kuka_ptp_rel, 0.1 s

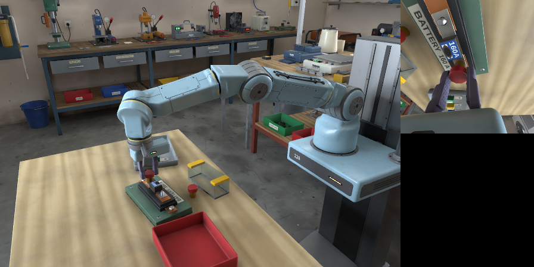R joints -3 67 -20 38 -9 92 46, 769 -28 931, -1 1 -100, 99 12 -1, 28. Torso joints 527. Base. Camera 946 729 1399, -38 -82 -42, -90 43 -2

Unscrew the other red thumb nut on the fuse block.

PTP_REL {A1 0.31, A2 -0.59, A3 2.23, A4 0.94, A5 -1.97, A6 -0.82, A7 -10.72}
GRIP(0.0)
